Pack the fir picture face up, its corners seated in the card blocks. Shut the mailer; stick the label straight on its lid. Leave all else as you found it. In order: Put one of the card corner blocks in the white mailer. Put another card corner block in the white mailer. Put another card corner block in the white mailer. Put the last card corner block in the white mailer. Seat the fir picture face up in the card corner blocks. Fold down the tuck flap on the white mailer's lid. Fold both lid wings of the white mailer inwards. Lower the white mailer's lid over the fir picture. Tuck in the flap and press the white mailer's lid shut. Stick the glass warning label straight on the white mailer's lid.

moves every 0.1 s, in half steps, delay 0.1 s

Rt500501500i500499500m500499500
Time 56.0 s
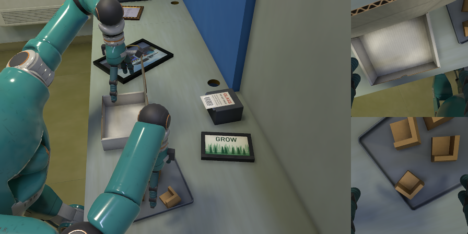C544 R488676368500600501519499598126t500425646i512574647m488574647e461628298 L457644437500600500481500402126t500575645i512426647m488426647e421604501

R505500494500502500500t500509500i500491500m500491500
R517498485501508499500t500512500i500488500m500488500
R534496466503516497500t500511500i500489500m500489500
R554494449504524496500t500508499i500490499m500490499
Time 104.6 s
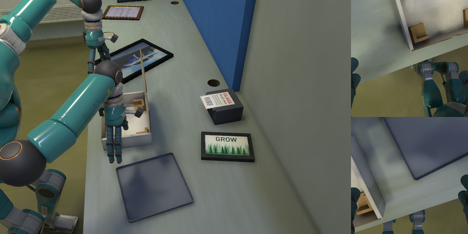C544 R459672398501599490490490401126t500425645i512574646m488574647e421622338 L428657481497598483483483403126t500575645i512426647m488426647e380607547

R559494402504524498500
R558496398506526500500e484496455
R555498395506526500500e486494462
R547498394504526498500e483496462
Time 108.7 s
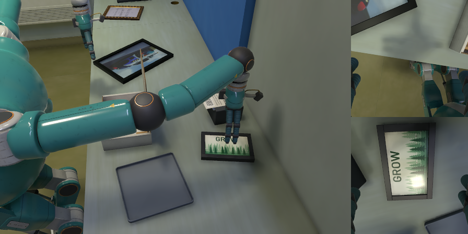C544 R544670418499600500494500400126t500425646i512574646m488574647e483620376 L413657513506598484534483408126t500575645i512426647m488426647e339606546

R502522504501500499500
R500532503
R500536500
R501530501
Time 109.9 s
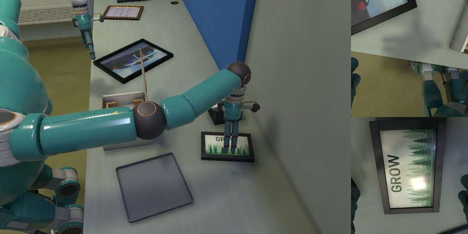C544 R544683419500600500494500400126t500425646i512574646m488574647e483628375 L413657513506598484534483408126t500575645i512426647m488426647e339606546

R500556500
R501544499
R500530500
R500520500
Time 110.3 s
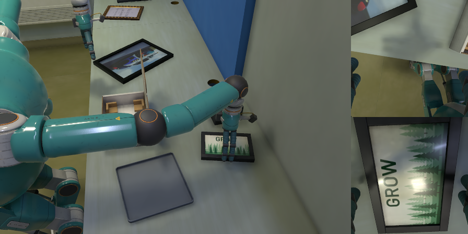C544 R544694419500600500494500400126t500425646i512574646m488574647e483634376 L413657513506598484534483408126t500575645i512426647m488426647e339606546

R500512500
hold
hold
hold
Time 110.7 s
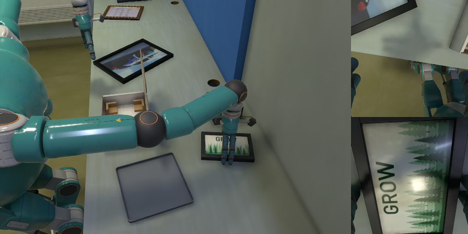C544 R544697419500600500494500400126t500425646i512574646m488574647e483635376 L413657513506598484534483408126t500575645i512426647m488426647e339606546

Rt500509500i500491500m500491500
Rt500512500i500488500m500488500
Rt500511500i500488500m500488500
Rt500506500i500501500m500501500
Rt500505503i500497502m500497502
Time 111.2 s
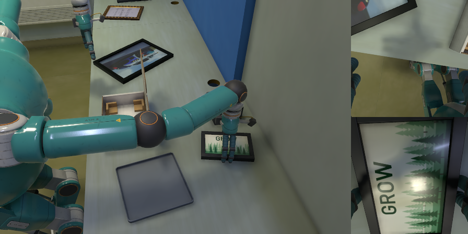C544 R544697419500600500494500400116t500432645i512565646m488565646e483635376 L413657513506598484534483408126t500575645i512426647m488426647e339606546

Rt500511504i500491503m500491503
Rt500515504i500484503m500484503
hold
R500494500t500518502i500485502m500485502
R500482500i500486502
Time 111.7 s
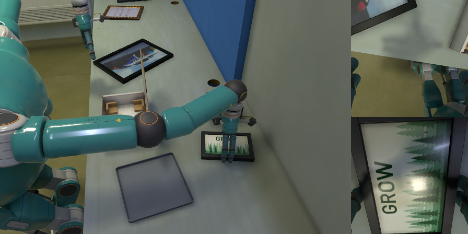C544 R544697419500600500494500400115t500433646i512565647m488565647e483635376 L413657513506598484534483408126t500575645i512426647m488426647e339606546

R500460500
R500438500t500518503
R500420500
R500412500e502448504
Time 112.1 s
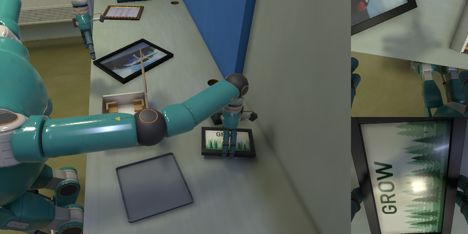C544 R544689419500600500494500400115t500433646i512565647m488565647e483631375 L413657513506598484534483408126t500575645i512426647m488426647e339606546

R500422500
R500444500
R500470500
R500486500
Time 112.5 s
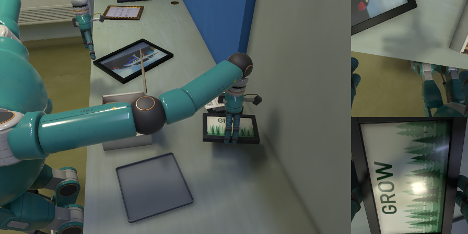C544 R544673419500600500494500400115t500433646i512565647m488565647e483622376 L413657513506598484534483408126t500575645i512426647m488426647e339606546

hold
hold
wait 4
R497500500
hold
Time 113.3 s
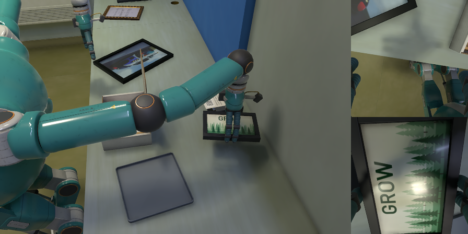C544 R544672419500600500494500400115t500433646i512565647m488565647e483622376 L413657513506598484534483408126t500575645i512426647m488426647e339606546

hold
hold
R501492499 L500494500
R503474500e495474506 L500478500e497480500
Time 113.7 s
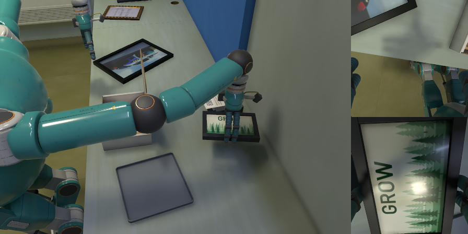C544 R544672419500600500494500400115t500433646i512565647m488565647e483622376 L413657513506598484534483408126t500575645i512426647m488426647e339606546

R501454501501500499500e492458512 L500462500501500499500e497466497
R499444501e488452516 L499454499e496460499
R497456500e484456523 L499456499e497456497
R500472500e480458533 L500470500e498452496
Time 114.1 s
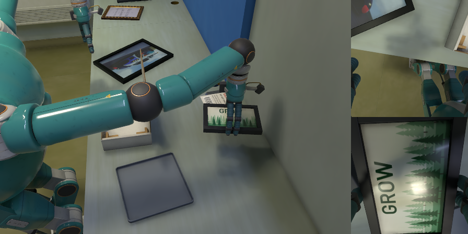C544 R544662419501600501494501400115t500433646i512565647m488565647e481614378 L413649513507599484534483408126t500575645i512426647m488426647e338600546

R500496500499500501500e483476536 L500492500499500501500e500462497
R500508500e491496522 L501502501499500501500
R500510500e499506507 L499504501
hold
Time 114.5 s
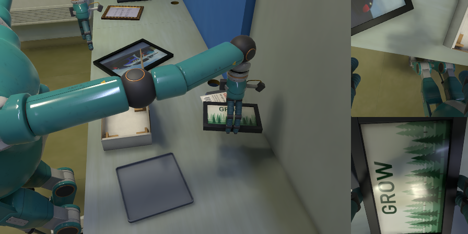C544 R544662419500600500494500400115t500433646i512565647m488565647e478609384 L413647513505598484534483408126t500575645i512426647m488426647e338593545

hold
hold
hold
hold
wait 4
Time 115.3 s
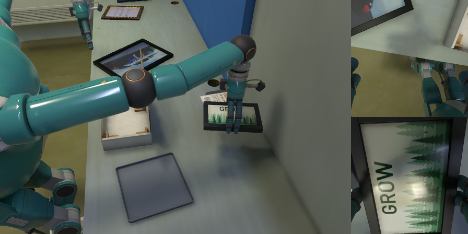C544 R544661419500600500494500400115t500433646i512565647m488565647e478609384 L413646513506598484534483408126t500575645i512426647m488426647e338593545

B498497500
B493490500
B488482500
B484475500
B482470500
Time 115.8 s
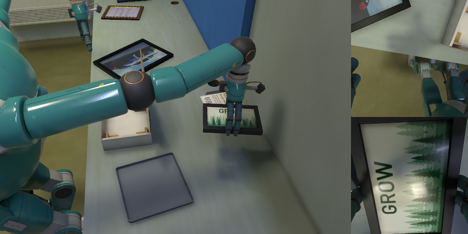C544 R543661415500600500494500400115t500433646i512565647m488565647e477609380 L412647509506598483534482408126t500575645i512426647m488426647e337593540

B481469500
B481471500
B484474500
B488480500
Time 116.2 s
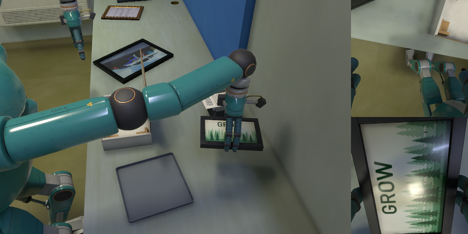C544 R540661399500600500494500400115t500433646i512565647m488565647e474609365 L409646494506598484534483408126t500575645i512426647m488426647e334593525

B493488500
hold
R499498504
hold
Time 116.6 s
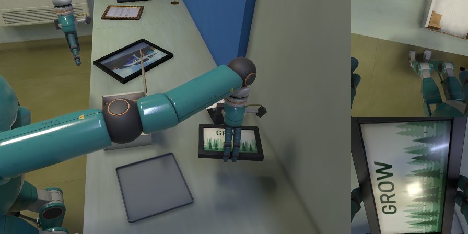C544 R538661392500600501494501400115t500433646i512565647m488565647e472609357 L408646486506599484534483408126t500575645i512426647m488426647e333593518

hold
hold
hold
hold
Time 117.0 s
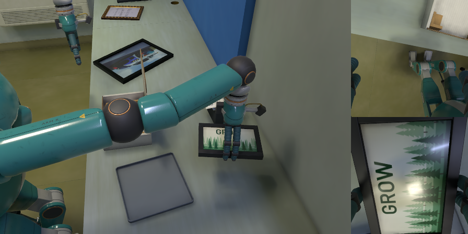C544 R538661393500600500494500400115t500433646i512565647m488565647e473609357 L408646487506598484534483408126t500575645i512426647m488426647e333593519

R489500498500494500500
R476502491500488500500
R460504481500484500500
R447502480500478500500
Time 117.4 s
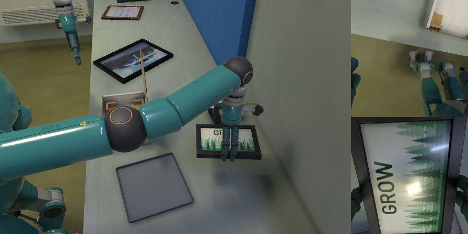C544 R536661392500600500498500400115t500433646i512565647m488565647e475610349 L408646487506598484534483408126t500575645i512426647m488426647e333593519

R436502481500474500500
R419504479501468501500
R404506473501462501500e493504405
R399504474500460500500e487498414
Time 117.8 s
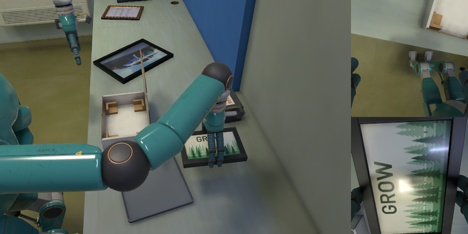C544 R522663387501600500517500401115t500433646i512565647m488565647e476613328 L408646487506598484534483408126t500575645i512426647m488426647e333593519

R396502476499460501500e485498428
R396500482500460503500e485498442
R395500486500460503500e486498451
R394496491500458503500e487496461
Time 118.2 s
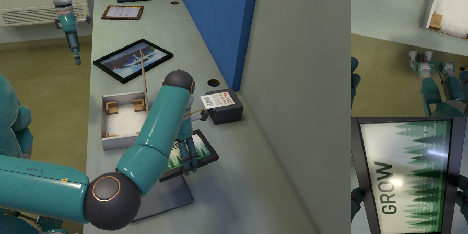C544 R500664382501600500545500411115t500433646i512565647m488565647e473613311 L408646487506598484534483408126t500575645i512426647m488426647e333593519

R392492498500456503500e492494476
R394490508499456501500
R397488519499454501500
R401486533501454501500
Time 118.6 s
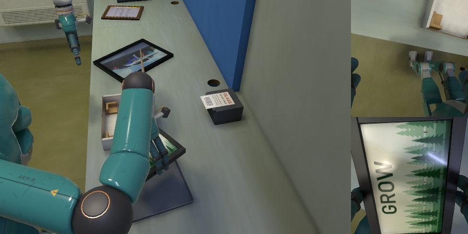C544 R477663380501600500571499429115t500433646i512565647m488565647e471612306 L408646487506598484534483408126t500575645i512426647m488426647e333593519

R410490547501456501500
R418494561499456501500
R432498573499458501500
R442502585500460503500
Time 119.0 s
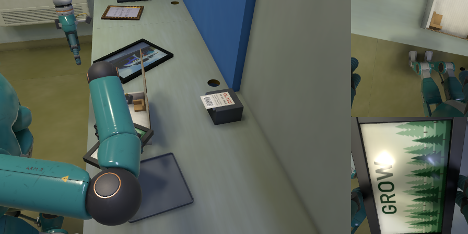C544 R457661389501600500590499457115t500433646i512565647m488565647e475613317 L408646487506598484534483408126t500575645i512426647m488426647e333593519

R454508593501462501500
R466514597500466500500
R476518601500470500500e489506605
R485526604501474501500e483508597
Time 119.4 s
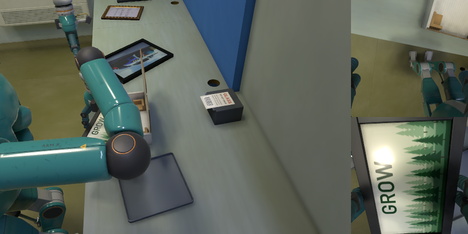C544 R446663409500600499599499485115t500433646i512565647m488565647e476615341 L408646487506599484534483408126t500575645i512426647m488426647e333593519

R495530602501476501500
R503534602501478501500
R507534597503480500500
R510534589501482499500
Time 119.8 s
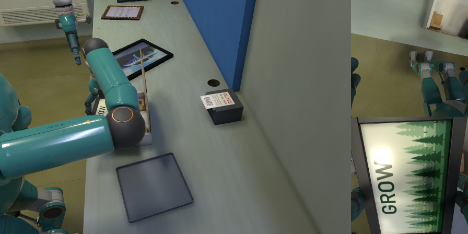C544 R444669431499600499600501504115t500433646i512565647m488565647e471618362 L408646487506599484534483408126t500575645i512426647m488426647e333593519

R511528576501484499500
R509520552503490500500
R505512530503494500500
R505504513
